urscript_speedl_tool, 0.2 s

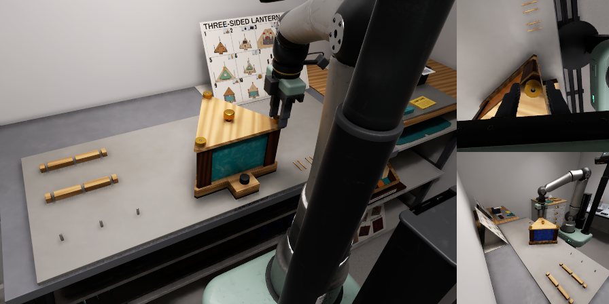R 153 469 722, 0 100 0, 36 0 -93, 39. Base. Camera 660, 4 63 77, 100 -6 0

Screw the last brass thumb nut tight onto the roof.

speedl(in_tool([0.000, 0.000, 0.000, -0.01, -0.01, -2.23]), a=5)
rq_move(164)
set_base([0.000, 0.000, 0.00])
